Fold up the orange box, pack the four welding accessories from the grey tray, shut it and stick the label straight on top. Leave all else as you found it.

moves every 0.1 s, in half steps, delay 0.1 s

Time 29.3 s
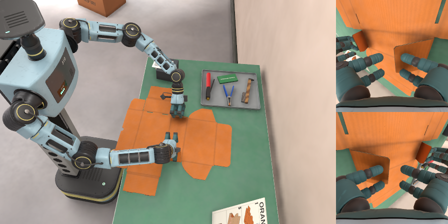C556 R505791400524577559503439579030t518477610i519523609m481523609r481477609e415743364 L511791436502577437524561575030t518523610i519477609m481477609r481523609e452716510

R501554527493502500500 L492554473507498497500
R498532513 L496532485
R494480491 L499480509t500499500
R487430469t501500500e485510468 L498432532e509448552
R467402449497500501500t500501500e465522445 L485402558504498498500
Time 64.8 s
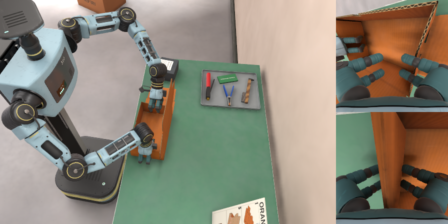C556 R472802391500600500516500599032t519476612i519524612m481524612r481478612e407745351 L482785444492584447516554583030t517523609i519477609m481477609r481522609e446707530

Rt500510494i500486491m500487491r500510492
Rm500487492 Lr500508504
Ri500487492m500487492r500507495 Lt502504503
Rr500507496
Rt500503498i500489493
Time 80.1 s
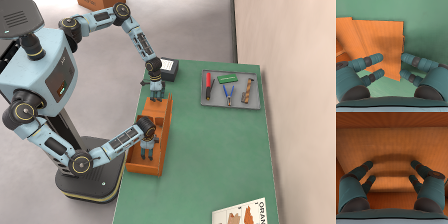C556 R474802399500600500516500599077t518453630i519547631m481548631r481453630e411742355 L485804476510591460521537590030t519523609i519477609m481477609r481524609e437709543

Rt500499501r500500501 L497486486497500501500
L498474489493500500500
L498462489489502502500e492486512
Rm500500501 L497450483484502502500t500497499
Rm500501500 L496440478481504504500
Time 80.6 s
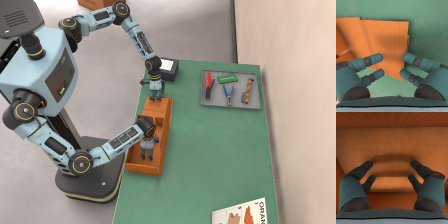C556 R474802399500600500516500599078t518452631i519546631m481546631r481452631e411742355 L485801475510590457521540589033t519526610i519477609m481477609r481524609e436708543

Ri500504500 L494436469477504502500t500496498
Rt500501500m500501500 L494438462476504503500t500495498
L497472479484502502500
L502530516499500502500t499495498
Rm500502500 L506574538508498498500t499496499
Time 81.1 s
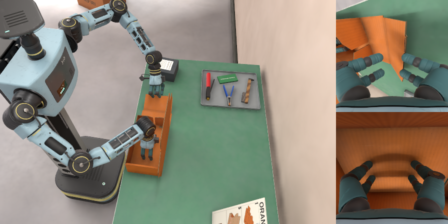C556 R474802399500600500516500599079t518452631i519547631m481546631r481452631e411743355 L484791472507584447522551583031t519524608i519477609m481477609r481524609e433706547

L505584535t500496500
Rr500501500 L502564516
Rt501501500 L498536496t500500501
L496508485t500503501
Ri500502501 L497488486e509490494
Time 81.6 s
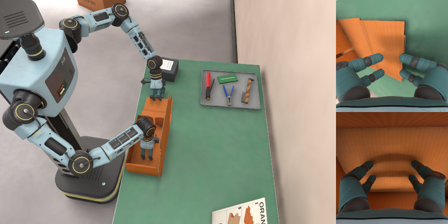C556 R474802399500600500516500599079t519453631i519548631m481547631r481453631e411743355 L485803476508586450522548585027t518520608i519477609m481477609r481524609e434711545

Rt500500501r500500501 L498470489t500503501
L498458489
Rm500499500 L495444482497500501500
Ri500502500 L494430469489502502500
Ri500501500m500498500 L492422454481504504500
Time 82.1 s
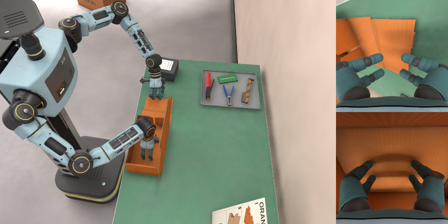C556 R474802399500600500516500599078t519453632i519547632m481548631r481453632e411742355 L485796473508586449522548585030t518523609i519477609m481477609r481524609e434708545

Rt500504500i500495500m500493500r500506500 L491422438473506504500
Rt500508500i500488500m500487500r500512500 L488434425472506505500
Rt500510500i500485500m500485500r500515500 L487448412476504503500e519500482
Rt500508500i500487500m500491500r500512500 L486466421483502503500
Rt500503500i500493500m500498500r500505500 L491482446
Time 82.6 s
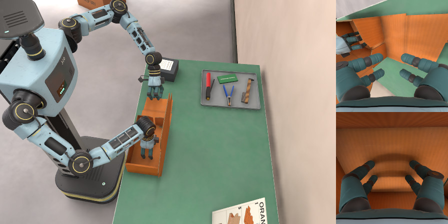C556 R474802399500600500516500599068t519458631i519543631m481537631r481459631e412742355 L482783460504577437523561576030t518523609i519477609m481477609r481524609e434707546

Rt500499500i500498500m500504500r500501500
Rt500498500i500501500m500506500r500498500
Rt500497500i500502500m500507500r500497500
Rt500496500i500503500r500496500
Ri500504500m500505500
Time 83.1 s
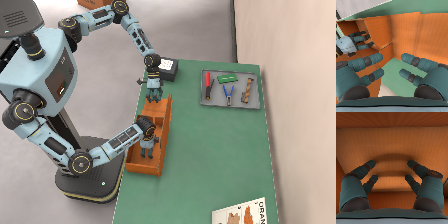C556 R474802399500600500516500599066t519458631i519540631m481540631r481459631e412742355 L482782455503575434522563574030t518523609i519477609m481477609r481524609e436706544

Rt500496500i500505500m500504500r500496500 L501488517506500499500
L506470552517498497500
Rr500495500 L511472584528496495500
Rm500502500 L514496601535494495500
L514536598539492495500
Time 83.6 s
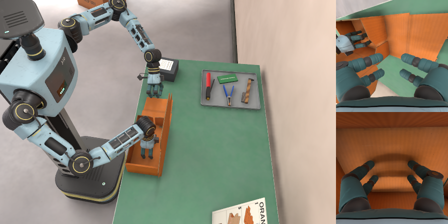C556 R474802399500600500516500599068t519456631i519541631m481544631r481459631e412742355 L483778464506581441523556579030t518523609i519477609m481477609r481524609e433704547

L514574584539492495500e505496496
Rt500498500i500505500 L509592559526494498500
L503592524502500501500
L499572494487502501500
L495544472486502500500
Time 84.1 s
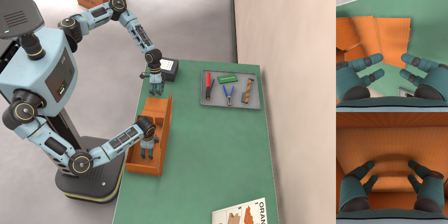C556 R474802399500600500516500599069t519456631i519541631m481545631r481458631e412742355 L485792477508589454521543588030t518523609i519477609m481477609r481524609e433704547

L493506464488502499500
L494470462490502501500
L494446462486502503500
L492438458482504502500
L490442450476504503500
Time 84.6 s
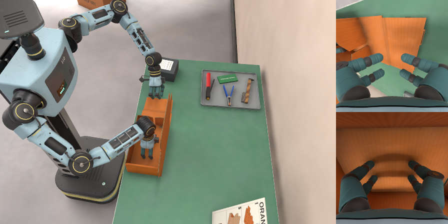C556 R474802399500600500516500599070t519456631i519542631m481545631r481457631e411742355 L484791470507584446521551583030t518523609i519477609m481477609r481524609e434707546

L490450443474504502500e505498496
L490460436478504504500e511498491
L489470430
L491480438492502502500
L492490458
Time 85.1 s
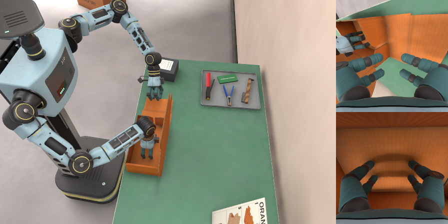C556 R474802399500600500516500599070t519456631i519542631m481545631r481457631e412743355 L482782459504576435522563575030t518523609i519477609m481477609r481524609e434706546

hold
hold
hold
hold
L504482529508498498500
L509470562517496497500
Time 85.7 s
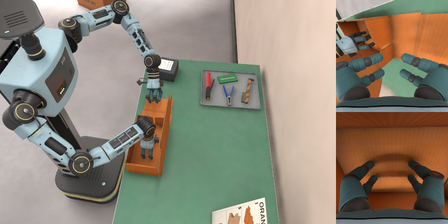C556 R474802399500600500516500599070t519456631i519542631m481545631r481457631e412743355 L481781455504575434522563574030t518523609i519477609m481477609r481524609e436706544

L512476590527496496500
L513500595531494497500
L510540582531494497500
L510574564529494496500e506504494
L507598550528494497500e519512482
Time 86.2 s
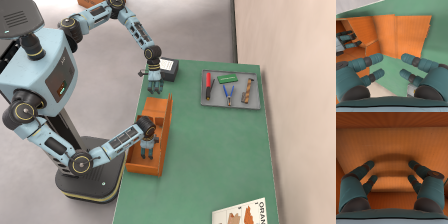C556 R474802399500600500516500599070t519456631i519542631m481545631r481457631e412743355 L484782471508585448521550584030t518523609i519477609m481477609r481524609e431702549

L508602539527496496500e527516475
L505590525e529518471
L502570511511498498500e524518475
L499556502e519516479
L496546495e515520481
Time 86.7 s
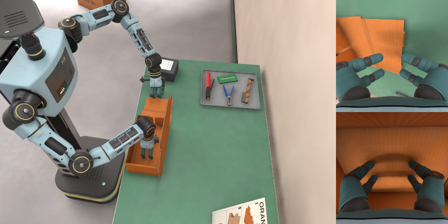C556 R474802399500600500516500599070t519456631i519542631m481545631r481457631e412743355 L485799478510591460520538590030t518523609i519477609m481477609r481524609e435705545

L498532489
L496518485
L496506481
L496500481
L497492483
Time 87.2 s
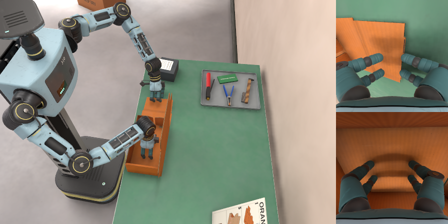C556 R474802399500600500516500599070t519456631i519542631m481545631r481457631e411742355 L485804476511591460520537591030t518523609i519477609m481477609r481524609e437708542

L497480486496500499500
L497466486490502501500t500498500
L497454486484502502500
L496444481482504502500t500496498
L496438473479504503500t500495498
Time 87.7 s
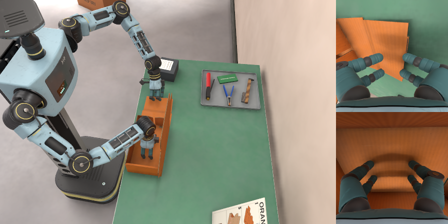C556 R474802399500600500516500599071t519455631i519542631m481545631r481456631e411742355 L485799475510589456520541589033t518526610i519477609m481477609r481524609e436707544

L495438465477504502500
L495450465479502503500t501495498
L499502497492500502500t501495499
L503556531504498501500
L504582541510498499500e508524488
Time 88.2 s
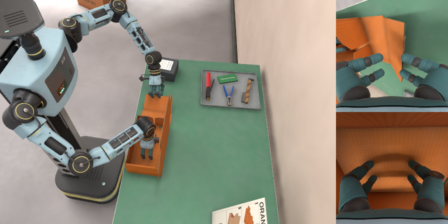C556 R474802399500600500516500599071t519455631i519542631m481545631r481456631e411742355 L484792472507584447521551584029t519522608i519477609m481477609r481524609e433706547

L501576527e510524485
L499548504e513514485
L498524489t500500501
L496498485t500501501
L496480485
